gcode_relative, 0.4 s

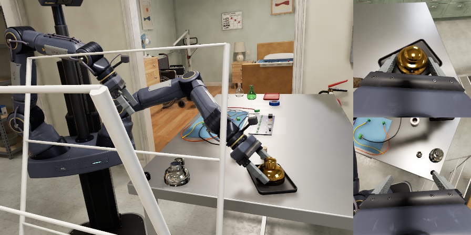R 337 238 225, 9 50 -86, 99 -17 0, 110. L 619 609 27, 57 50 -66, 66 -75 0, 84. Camera 1280 199 466, -93 19 -30, 23 97 -9

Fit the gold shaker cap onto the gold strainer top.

T2 G91 G1 X-0.8 Y-0.2 Z-0.4 A0.0 B0.2 C0.0 S98.8
